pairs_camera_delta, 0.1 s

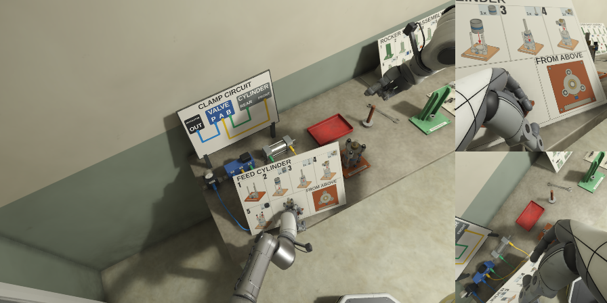R 411 -169 819, -70 47 54, 56 -10 82, 12, tips 16 30 122, 18 71 123, 7 47 80, -11 43 71. L 307 271 1135, 65 9 76, 22 93 -30, 12, tips 16 -31 122, 18 -71 124, 7 -47 80, -11 -43 71. Base. Camera 1990, -17 -55 -82

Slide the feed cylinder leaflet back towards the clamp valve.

R: position x=+0 y=+0 z=+0 grip=+1 thumb thumb_x=+0 thumb_y=+0 thumb_z=-1 index index_x=+0 index_y=+0 index_z=+0 middle middle_x=+0 middle_y=+0 middle_z=+0 ring ring_x=+0 ring_y=+0 ring_z=+0 | L: position x=+2 y=+2 z=-2 rotation rx=-0.1 ry=+0.0 rz=+0.0 grip=+1 thumb thumb_x=+0 thumb_y=+0 thumb_z=+0 index index_x=+0 index_y=+0 index_z=-1 middle middle_x=+0 middle_y=+0 middle_z=+0 ring ring_x=+0 ring_y=+0 ring_z=+0 | base forward=+0 left=+0 turn_left=+0.0
